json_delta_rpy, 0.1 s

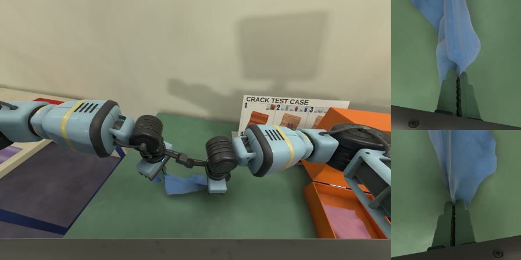R 348 -58 72, 4 3 -100, 100 2 4, 2. L 373 119 112, 0 0 -100, -88 47 0, 2. Base. Head 0 44. Camera 148 0 549, 72 0 -70, 0 -100 0

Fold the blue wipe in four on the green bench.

{"right": {"position": {"x": 5.0, "y": -2.0, "z": 10.7}, "rotation": {"roll": 0.1, "pitch": 0.3, "yaw": -2.0}}, "left": {"position": {"x": 9.5, "y": 3.3, "z": 7.1}, "rotation": {"roll": -0.1, "pitch": 0.0, "yaw": 2.4}, "grip": 0.01}}
